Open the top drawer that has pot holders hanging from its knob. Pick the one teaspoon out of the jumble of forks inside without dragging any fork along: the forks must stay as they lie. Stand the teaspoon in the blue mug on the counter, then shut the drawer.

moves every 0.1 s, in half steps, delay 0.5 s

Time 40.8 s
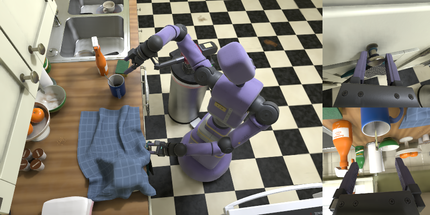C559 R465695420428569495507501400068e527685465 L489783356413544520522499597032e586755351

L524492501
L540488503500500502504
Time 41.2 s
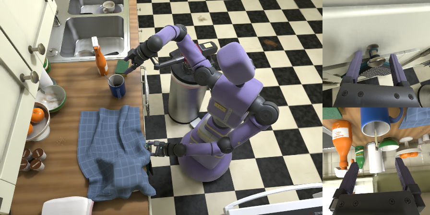C559 R464695420428569495507501400068e527685465 L488783356413544520522499597049e586755351

L571484509
L569484509500500500505
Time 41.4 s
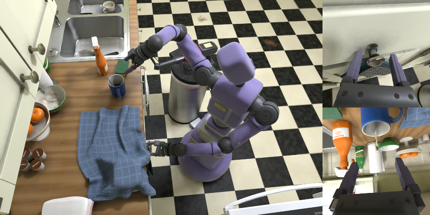C559 R464695420428569495507501400068e527685465 L490783356413544520522499597049e588757350

L556488507
L536492504
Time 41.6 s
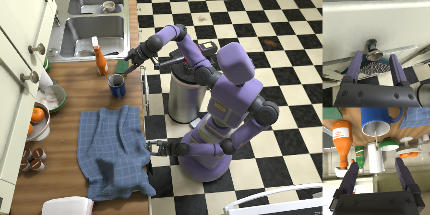C559 R464695420428569495507501400068e527685465 L494782356412544520522500598051e594760349

L518496502
L506498501
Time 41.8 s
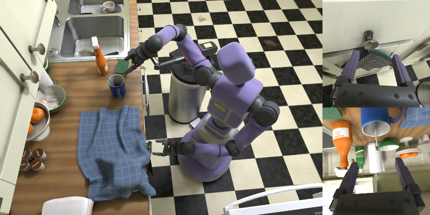C559 R464695420428569495507501400068e527685465 L502780357412544520522500598063e602764349

hold
hold
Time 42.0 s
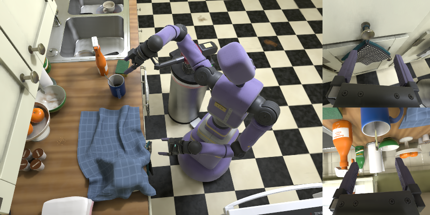C559 R464695420428569495507501400068e527685465 L509779358412544519522500598068e607766349

hold
hold
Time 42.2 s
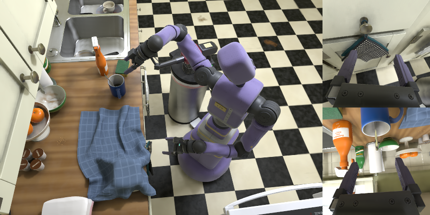C559 R464695420428569495507501400068e527685465 L512778358412544520522500598068e609766349

hold
hold
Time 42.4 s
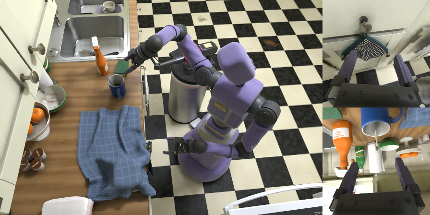C559 R464695420428569495507501400068e527685465 L512778358412544520522500598068e609766349

hold
hold
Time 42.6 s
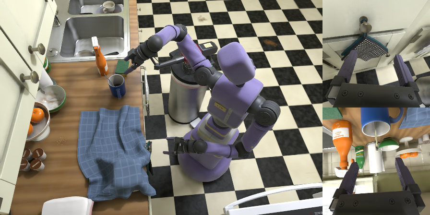C559 R464695420428569495507501400068e527685465 L512778358412544520522500598068e609766349

hold
hold
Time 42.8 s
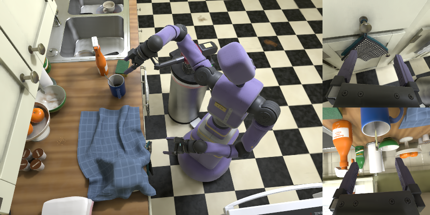C559 R464695420428569495507501400068e527685465 L512778358412544520522500598068e609766349

hold
hold
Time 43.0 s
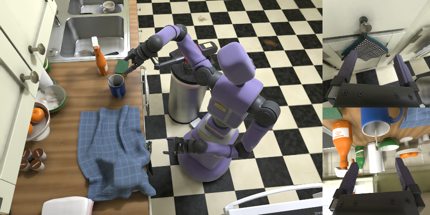C559 R464695420428569495507501400068e527685465 L512778358412544520522500598068e609766349

hold
hold
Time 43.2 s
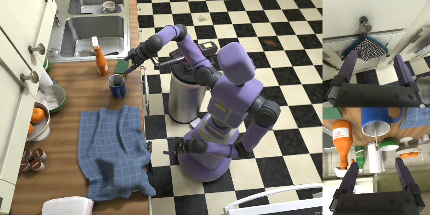C559 R464695420428569495507501400068e527685465 L512778358412544520522500598068e609766349

hold
hold
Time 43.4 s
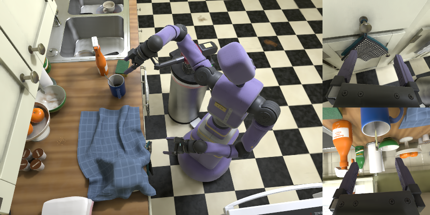C559 R464695420428569495507501400068e527685465 L512778358412544520522500598068e609766349

hold
hold
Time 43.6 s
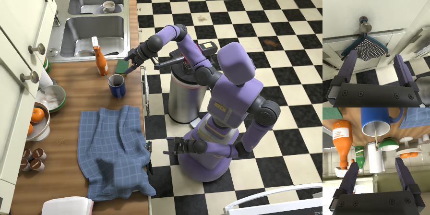C559 R464695420428569495507501400068e527685465 L512778358412544520522500598068e609766349

hold
hold
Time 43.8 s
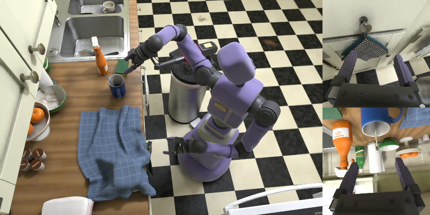C559 R464695420428569495507501400068e527685465 L512778358412544520522500598068e609766349

done
